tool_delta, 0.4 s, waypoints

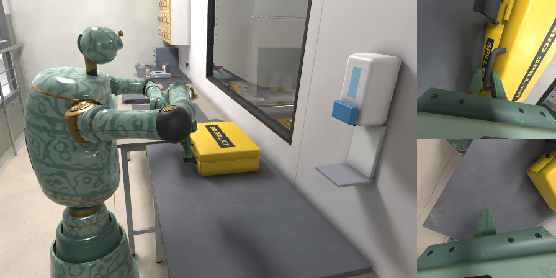R -60 460 996, 17 98 -5, 34 -1 94, 0. L -102 562 1343, 53 84 13, 82 -54 20, 20. Base. Camera 663, 1 38 93, 100 -3 0

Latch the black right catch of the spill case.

R500500500 L500501475500500500500 B500500500
